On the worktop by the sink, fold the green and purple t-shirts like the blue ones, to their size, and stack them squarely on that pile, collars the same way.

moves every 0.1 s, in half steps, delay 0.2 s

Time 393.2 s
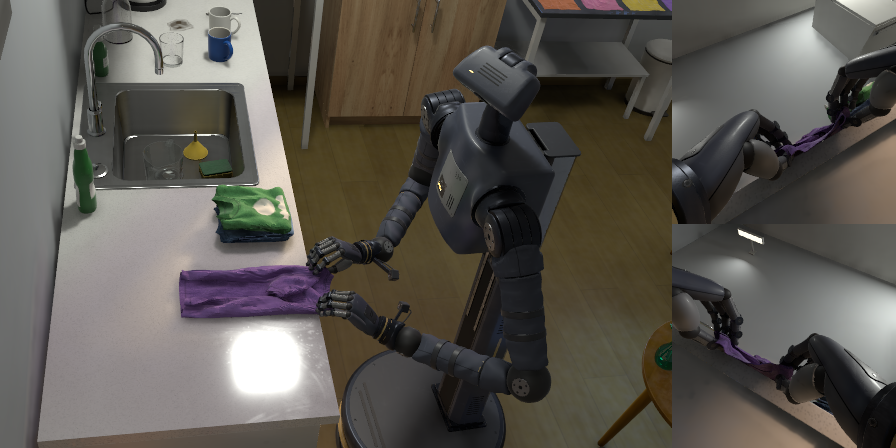C542 R526858599422534448472406481002t516542621i521557624m504559624r487557622l473559610e603851701 L531858571409534523533594492002t516459621i521442624m504441624r487442622l472440610e642840511

Ri500490497l500498500 Lt501488495i499509497m500504499r500502500
Rt501513495m501495499r500498500 Lr500502500
Rt501514494i499489496r500498500l500498500 Lt501488495i500510497m500504499l501501500
Ri499489496m500495498l500498500 Lt501487495r500502500l501501500
Rm500495498r500498499 Li500511497m501504499l500502500
Lm501505498
Ri499488496r500499500 Lt501486494i499512496r500501500
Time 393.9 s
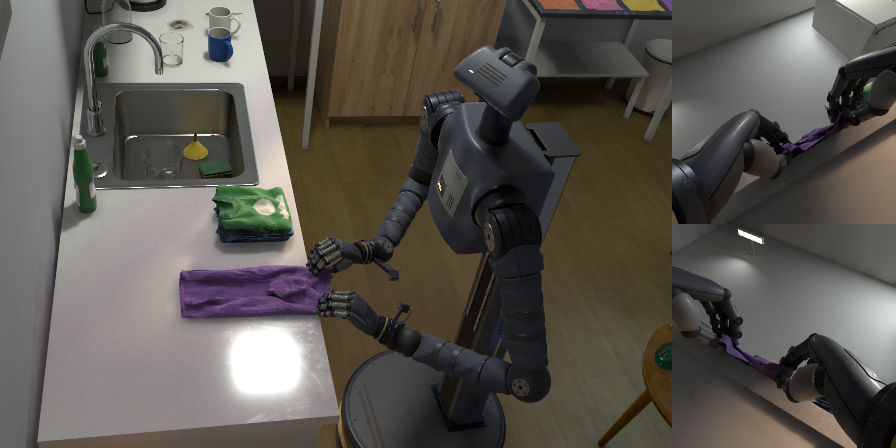C542 R526858599422534448472406481000t516542622i521557625m504558625r487554622l473555610e603851701 L531858571409534523533594492000t516457621i521441625m504443624r487446622l473443610e642840511

Rm500495498 Lt501485494m500506498r500501500l500501500
R500498500t502515494
R498492501501500497500m500494498l500499500e512500497 L497492499499500498500r500501500
R494484501502500495500r500499500e517502494 L494484501500500496500i499512496l500501500
R490474498501500493500t502516494i500488496e522502489 L490474498501500493500r500501500
R485466496502500490500 L486466498502498490500t501484494e516504514
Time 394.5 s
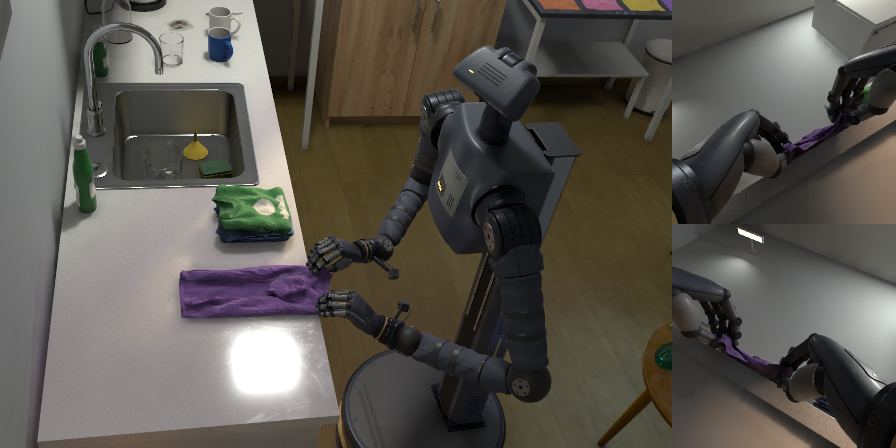C542 R525857599422535448471406481000t516542622i521557625m504557625r487553622l473554610e604851701 L530857571409535523534594491000t516458622i521442625m504444625r487447622l472445610e643840511

R479460494502500486500i499487495r500499500l500499500 L480460496503498488500i499513495e519512526
R476458496503500483500t501517493m501494498e565512437 L476456496504500485500m500506497r500501500l501501500
R477464498506500484500i499486495r500499500e567510423 L478462495502500486500t502483493m500507497
R481466498502500490500 L483466497502500490500e516526555
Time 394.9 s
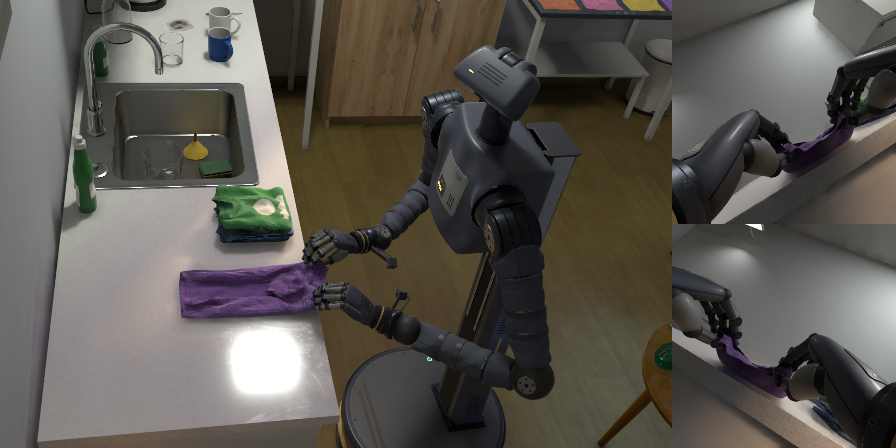C542 R522850598426543448462410479000t516542623i521557626m504557625r487551622l472554610e610852696 L527850570412542523542591493000t516458623i520442625m504444625r487448622l472446610e645841514

R483464497497500495500m500493497l500499500e467506505 L484466499504500494500e480502492
R479468499500500491500t502518492r500499500e403502556 L479468497504500489500i500514495e443472423
R468472498505500482500 L468472493502500481500r500501500e419456402
R462468496505500478500 L463468492502500477500e412454416
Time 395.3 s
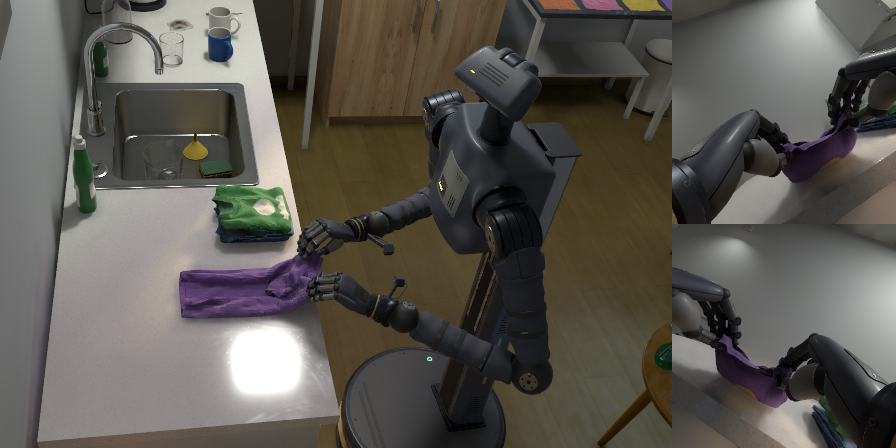C542 R518842598429548448456413479000t516541623i522557626m504556625r487551622l472553610e615854687 L523842570415547524548588495000t516458623i520442625m503445625r487449622l473447610e646845521

R462462494505500478500 L463462492503500479500l500501500e413452431
R462460496505500478500 L463460493503500479500e415450444
R462460496505500478500 L462462494505500478500e417452454
R460462495505500478500 L460462495505500478500e420454463
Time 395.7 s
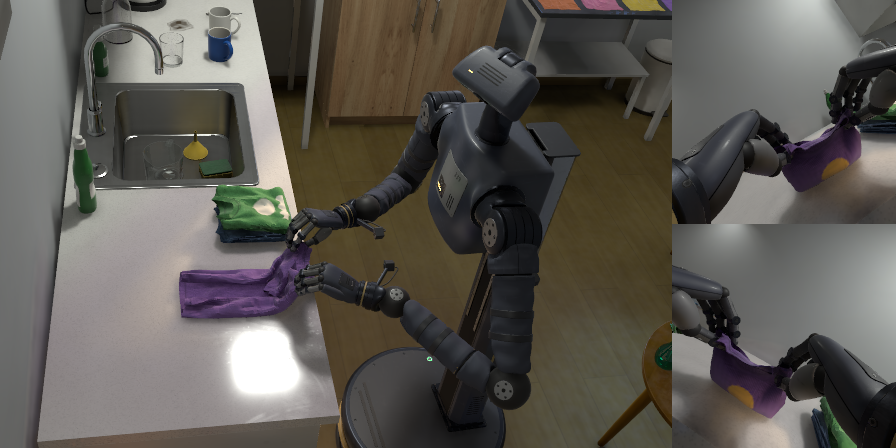C542 R511836597436559450445420477000t516541623i522557626m504556625r487550622l472552610e589853696 L516836569422558525559581497000t516458623i521442626m503445625r487450622l473447610e628836503

R455464495503500479500 L456464492505500478500e424454472
R453466494503500479500 L454466493504500476500
R452470492504500476500 L454470491504500476500
R452472492504500476500 L452472492505500478500
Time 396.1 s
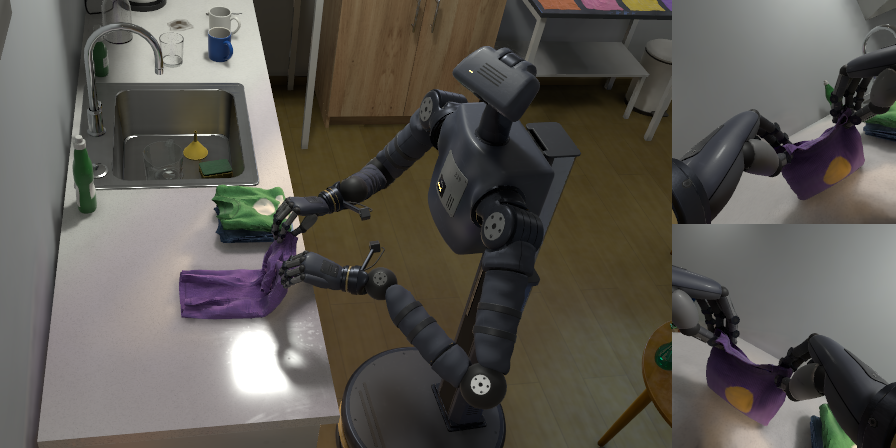C542 R501828596448571452431432474000t516541623i522556626m504556625r487550622l472552610e569848694 L506828567434570527573568499000t516458623i521442626m503445625r487450622l473448610e611826494

R447474492504500476500 L449474491506500475500
R447476492504500476500 L447476492506500475500
R447482492504500476500 L447482492504502476500
R446490493505500478500e446460480 L447490492504502476500
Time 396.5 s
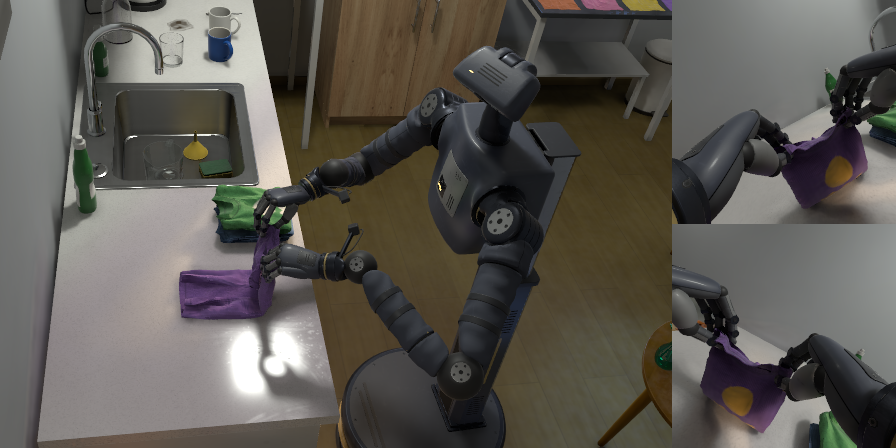C542 R491823595462580455420446472000t516541623i522556626m504556625r487550622l472552610e554842689 L496822565448580529584554501000t516458623i521442626m503445625r487450622l473448610e597816493

R446498493505500478500e453462481 L446498491505500478500
R444504494505500478500 L445504491505500478500
R445510491505500478500 L445510491505500478500
R445514491503500479500 L445514491503498479500
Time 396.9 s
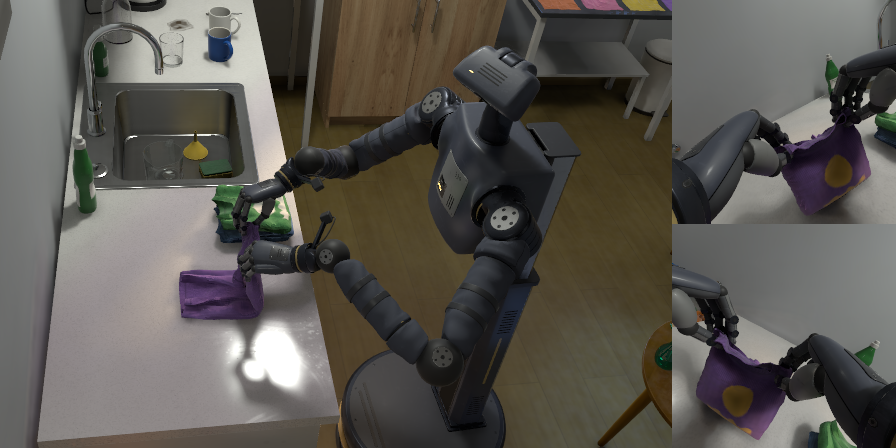C542 R480821593476587457412462470000t516541623i522556626m504556625r487550622l472552610e542834684 L485821564463587532592539502000t516458623i521442626m503445625r487450622l473448610e585809494

R448518494503500479500 L449518491503498479500
R453520494502500481500 L452520492504500480500e459480525
R454526493503500483500 L454526493503500483500
R456532492503500483500 L456530492503500483500
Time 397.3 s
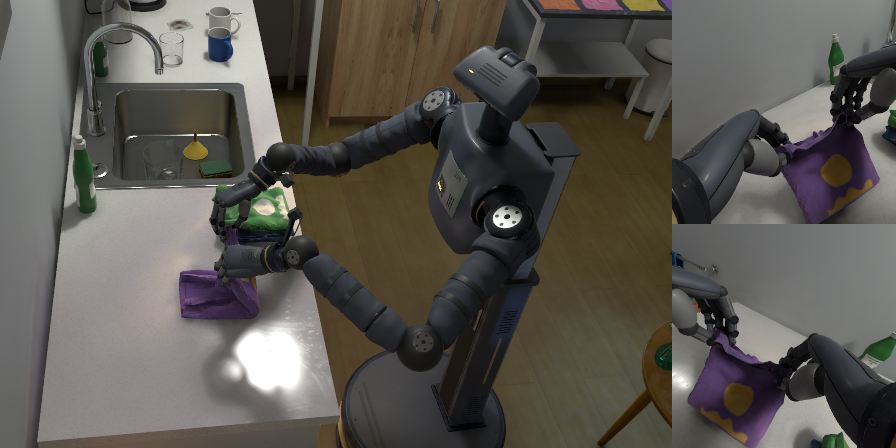C542 R470824592490591459408476469000t516541623i522556626m504556625r487550622l472552610e535828678 L475824562476591534597525503000t516458623i521442626m503445625r487450622l473448610e574805500

R457536494503502483500 L459536493503500483500
R460538495504502485500 L459540493504500485500
R462540496504500485500 L462540494502500486500
R466540494502500486500 L465540492502498486500
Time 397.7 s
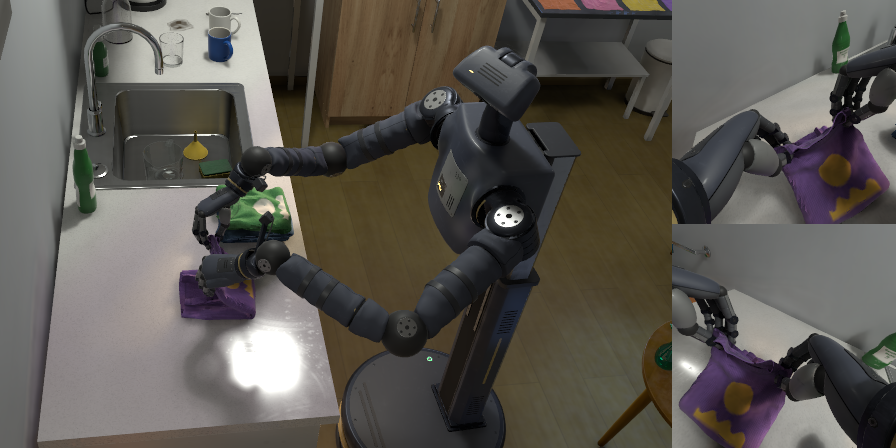C542 R461831590502592461406489469000t516541623i522556626m504556625r487550622l472552610e531823672 L466831561488592537599511503000t516458623i521442626m503445625r487450622l473448610e566803506

R471536496503500488500 L472536493502498486500
R478530495502500490500 L480530496502500490500
R486524498501502493500 L486522498501500493500
R493516499500502496500 L490516498
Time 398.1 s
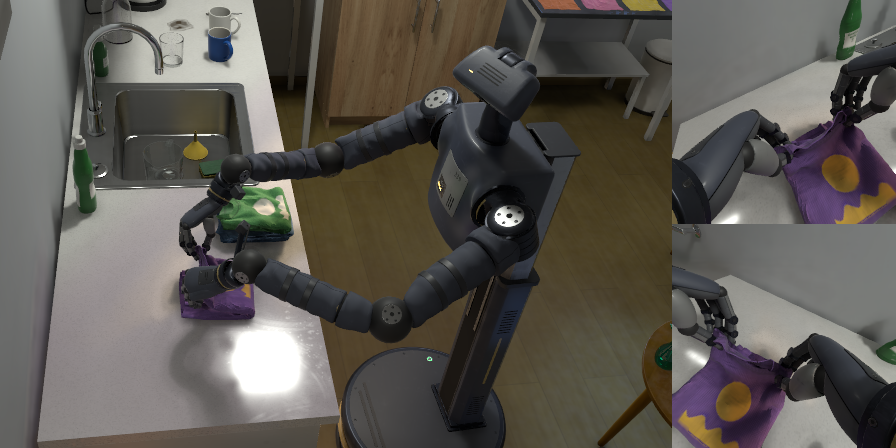C542 R453840589513592464405501469000t516541623i522556626m504556625r487550622l472552610e528819666 L459840559500592539600499504000t516458623i521442626m503445625r487450622l473448610e560803515

R496506500 L496506500
hold
hold
hold
